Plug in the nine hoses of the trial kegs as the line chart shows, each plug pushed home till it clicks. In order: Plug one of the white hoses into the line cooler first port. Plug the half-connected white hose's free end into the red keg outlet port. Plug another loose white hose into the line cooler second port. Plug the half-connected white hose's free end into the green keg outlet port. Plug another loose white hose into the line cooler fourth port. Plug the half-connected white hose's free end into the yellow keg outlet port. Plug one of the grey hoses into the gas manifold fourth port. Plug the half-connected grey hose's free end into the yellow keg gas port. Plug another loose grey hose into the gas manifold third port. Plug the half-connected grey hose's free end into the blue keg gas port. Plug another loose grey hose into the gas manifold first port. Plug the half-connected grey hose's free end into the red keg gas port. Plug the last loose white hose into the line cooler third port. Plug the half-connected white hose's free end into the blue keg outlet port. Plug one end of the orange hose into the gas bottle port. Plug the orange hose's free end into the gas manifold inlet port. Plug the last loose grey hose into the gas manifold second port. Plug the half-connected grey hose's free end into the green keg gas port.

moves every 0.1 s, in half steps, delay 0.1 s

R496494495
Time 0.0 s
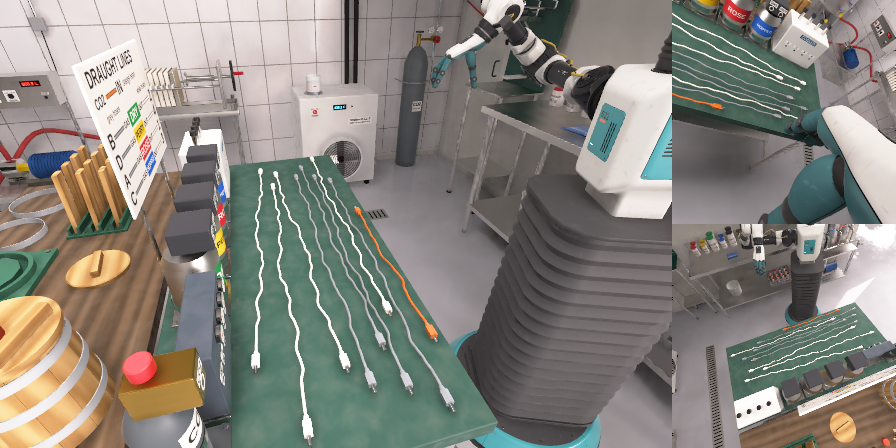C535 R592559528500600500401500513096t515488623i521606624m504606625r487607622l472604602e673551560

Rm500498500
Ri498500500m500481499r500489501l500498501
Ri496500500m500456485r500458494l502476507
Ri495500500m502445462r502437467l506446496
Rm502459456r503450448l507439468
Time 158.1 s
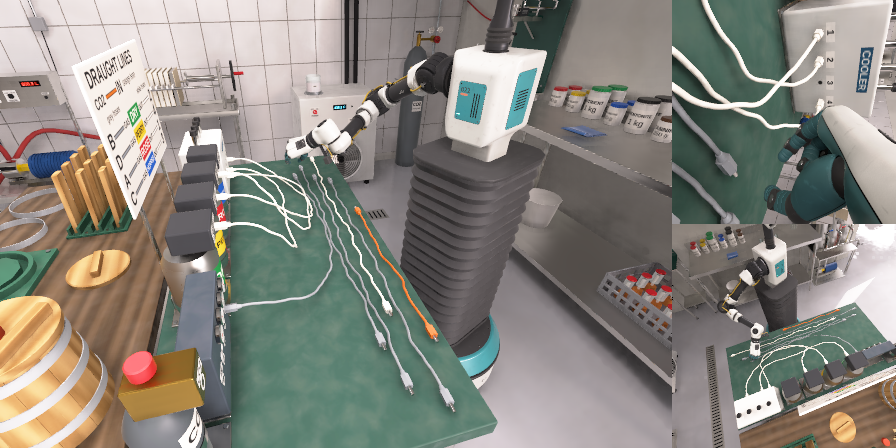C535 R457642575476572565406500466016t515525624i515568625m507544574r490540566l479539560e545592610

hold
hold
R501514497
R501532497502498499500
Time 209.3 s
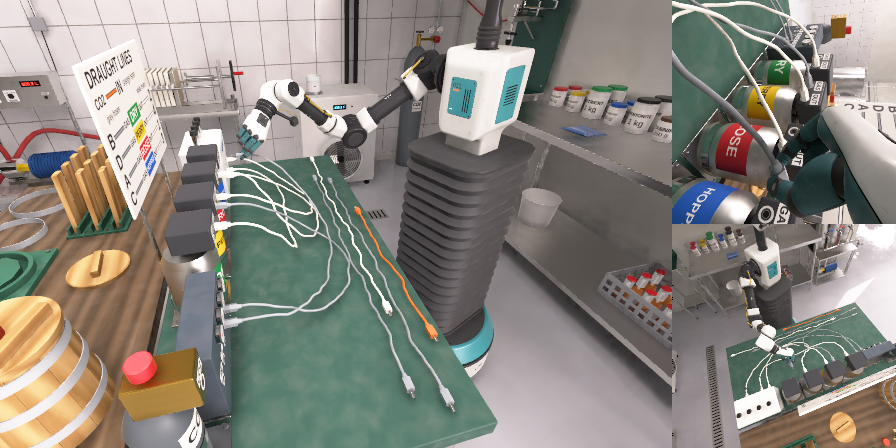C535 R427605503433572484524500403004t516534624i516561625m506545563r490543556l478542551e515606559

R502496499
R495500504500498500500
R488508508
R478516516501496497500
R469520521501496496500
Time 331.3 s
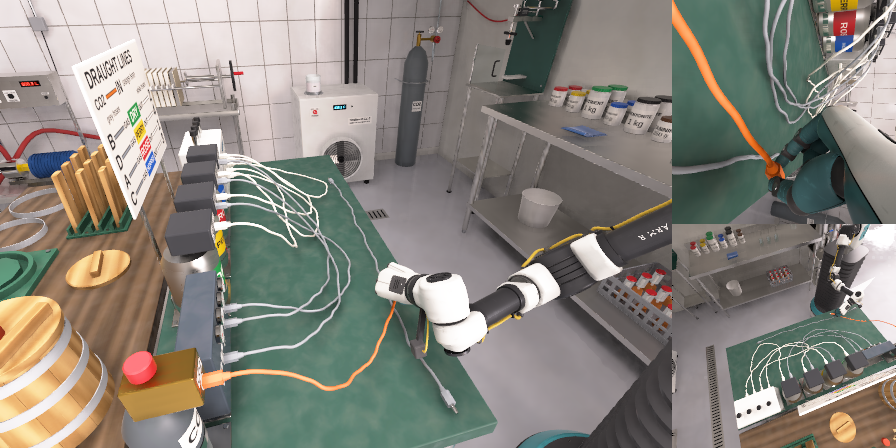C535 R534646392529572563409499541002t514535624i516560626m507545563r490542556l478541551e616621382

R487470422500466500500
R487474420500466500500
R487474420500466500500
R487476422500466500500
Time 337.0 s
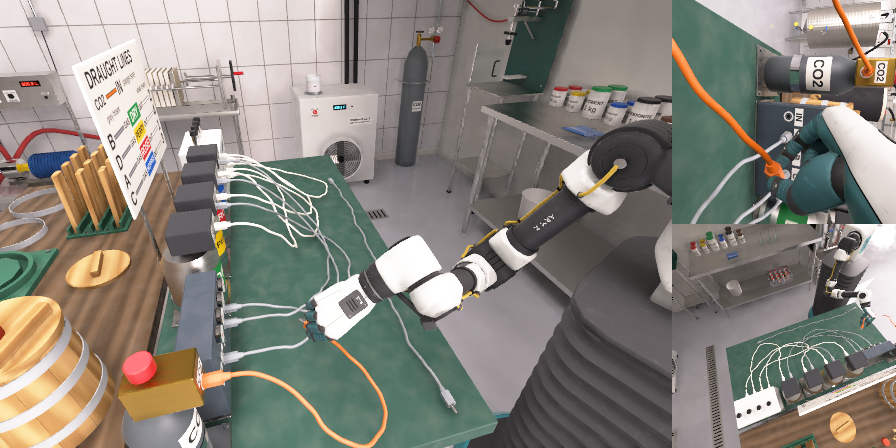C535 R489630355444572541441500419003t515535624i516560626m507545563r490543556l478542551e586628397

R490490476498462501500
R486490475498462501500
R482492476500462500500
R478494478500462500500
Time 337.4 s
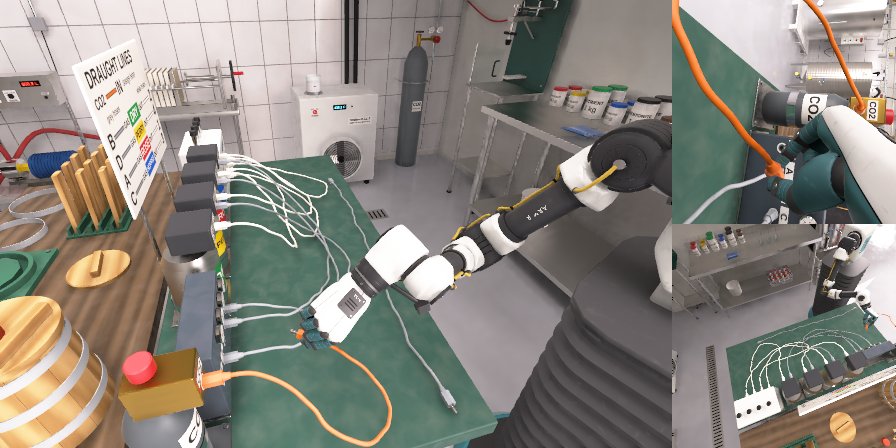C535 R486629350435572524465500406003t515535624i516560626m507545563r490543556l478542551e581623406

R478492478499462498500
R478492478499462498500
R478490478500462500500
R479494480498464501500
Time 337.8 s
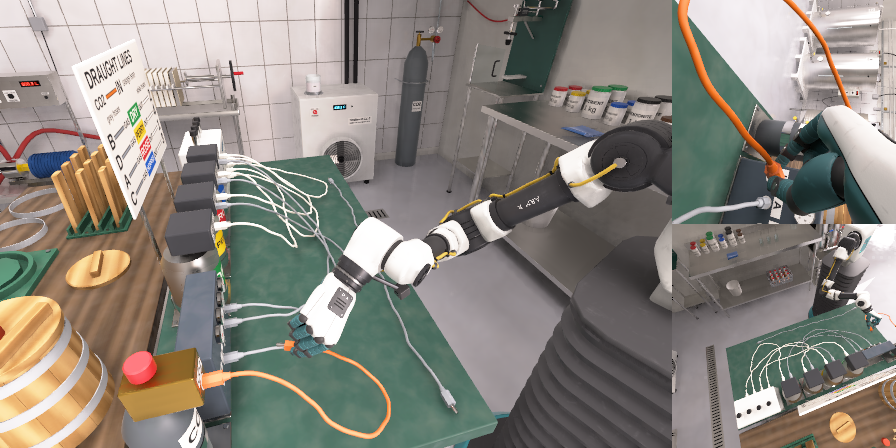C535 R481628344431572506491500400003t515535624i516560626m507545563r490543556l478542551e574615412

R479498480498466501500
R475506481500472500500
R473514481500476500500
R472522484500482500500
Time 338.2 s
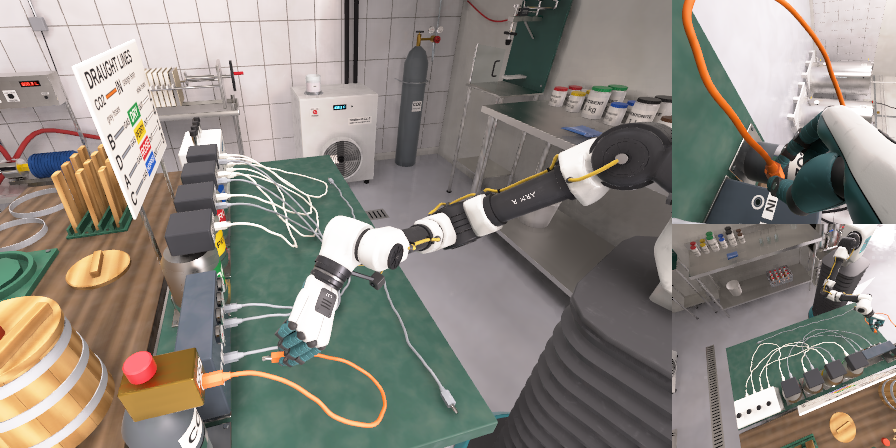C535 R476629340431572490515500401003t515535624i516560626m507545563r490543556l478542551e568612410

R473526488500488500500
R480524492t504534483
R489516493
R497506497
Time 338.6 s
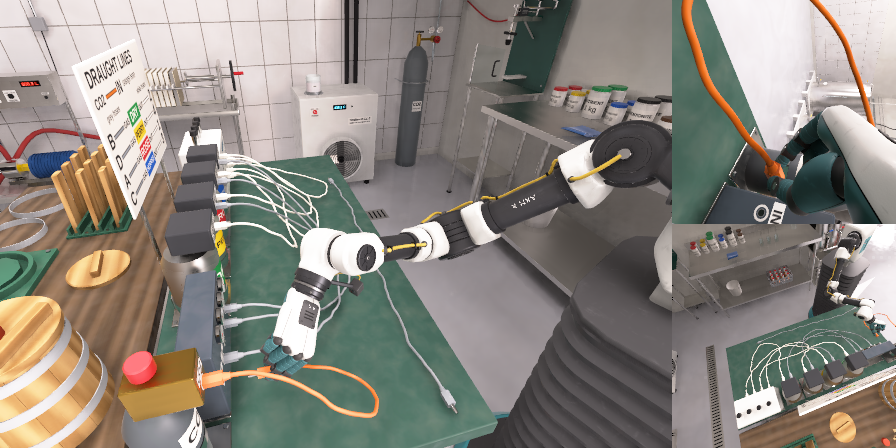C535 R470634337433572483525500403003t515535624i516560626m507545563r490543556l478542551e564613402

hold
hold
hold
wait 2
R495500504
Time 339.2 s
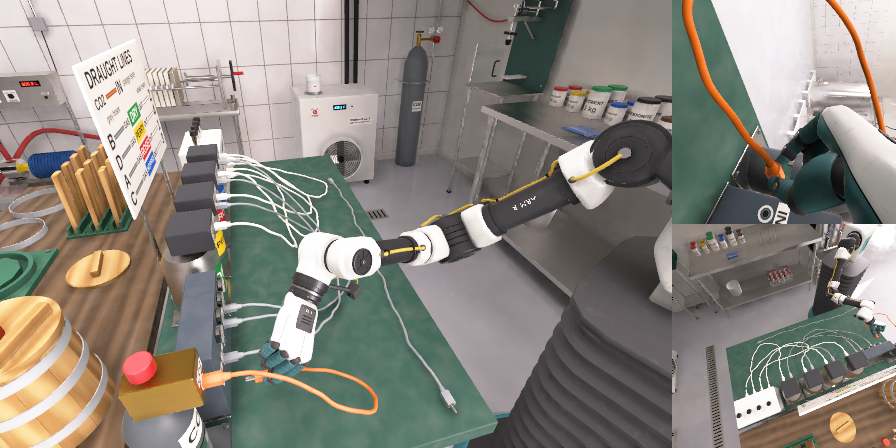C535 R469636337433572483524500403002t515535624i516560626m507545563r490543556l478542551e564613401

R486506509499498498500
R476514516
R469518521499498498500
R467516515501498497500
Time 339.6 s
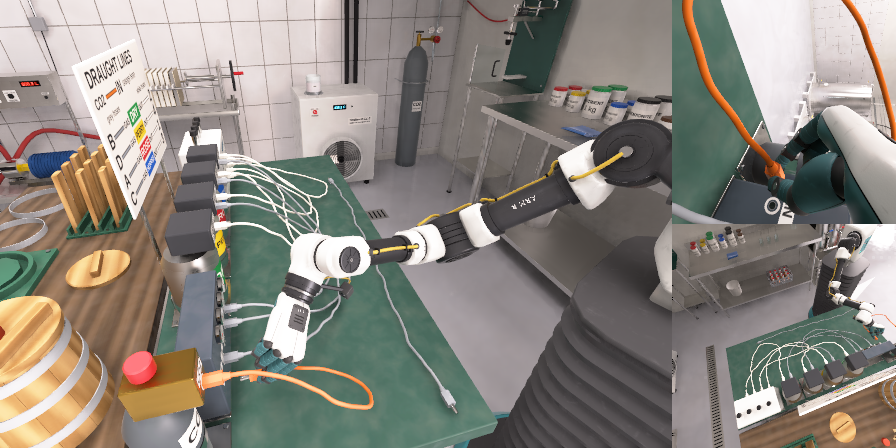C535 R465638339434573482525500403002t515535624i516560626m507545563r490543556l478542551e562612400

R468508506
R475502500
R480496496
R486494494
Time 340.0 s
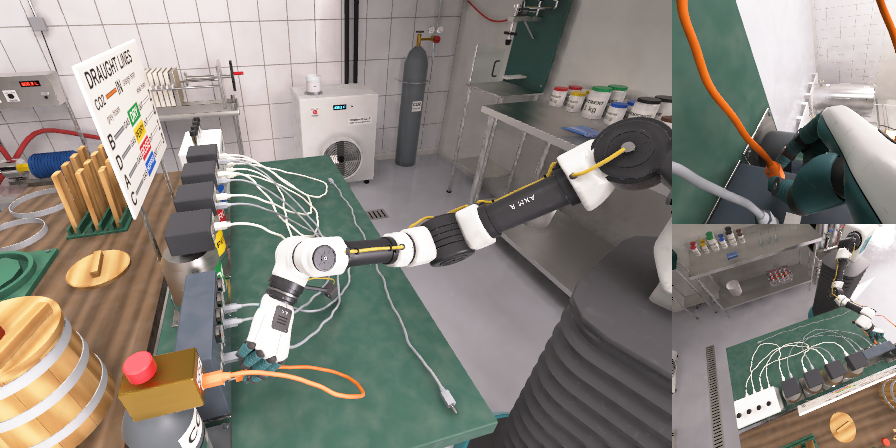C535 R458641340435573482526500404002t514535624i516560626m507545563r490543556l478542551e558610395

R490496495
hold
R499496498
hold
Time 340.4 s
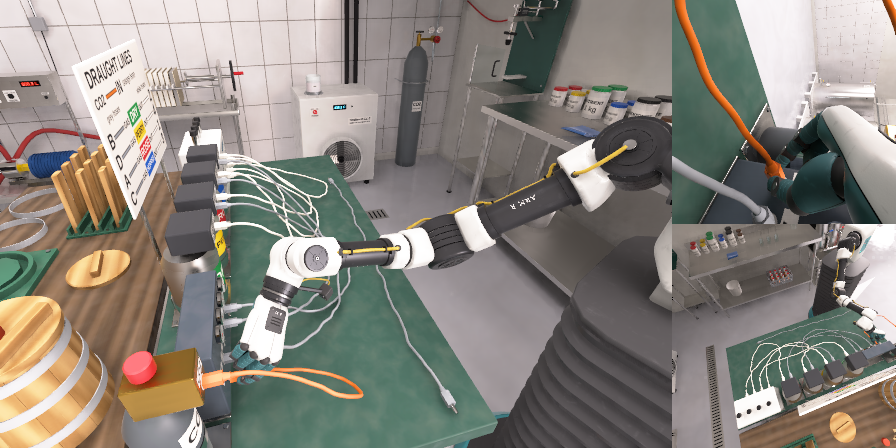C535 R456641340435573482526500403003t515535624i516560626m507545563r490543556l478542551e556609391

hold
hold
R494496496500496500500
R487496494500492500500
R483494493500490500500
